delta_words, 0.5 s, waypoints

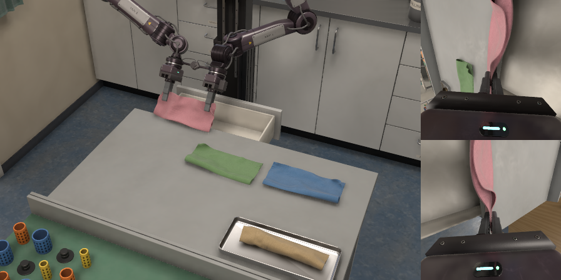R -185 1164 1735, -26 79 -56, -33 -61 -72, 4. L -24 1163 1662, -26 78 -57, 33 62 71, 4. Base. Camera 2069, -1 62 78, 100 1 0

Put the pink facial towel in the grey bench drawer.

R right 55 up 11 away 12 tipaway 9 tipright 4 close 3 L right 57 up 10 away 12 tipaway 9 tipright 4 close 4 B500500500
